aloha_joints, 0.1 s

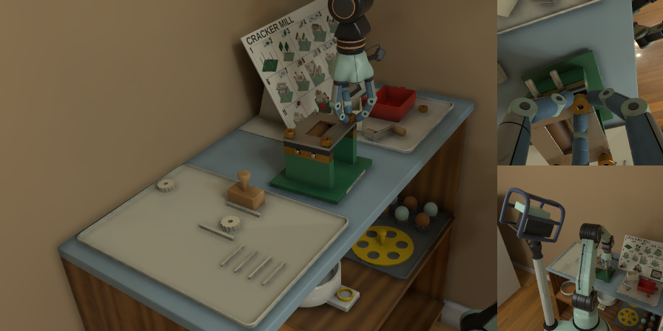R joints 16 14 112 3 47 -129, 407 -115 140, 0 1 -100, -36 93 1, 18, tips 0 -17 146, 15 8 146, -14 9 146. Torso joints 279. Base. Camera 303 1030 713, 25 -82 -52, -97 -24 -9
[0.275, 0.237, 1.957, 0.059, 0.823, -2.248, 0.13, 0.000, -0.017, 0.146, 0.015, 0.008, 0.146, -0.014, 0.009, 0.146, 0.279, 0.000, 0.000, 0.000]

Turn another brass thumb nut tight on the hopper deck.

[0.274, 0.239, 1.953, 0.054, 0.830, -1.882, 0.02, 0.000, 0.007, 0.134, -0.013, -0.007, 0.127, 0.012, -0.008, 0.127, 0.279, 0.000, 0.000, 0.000]
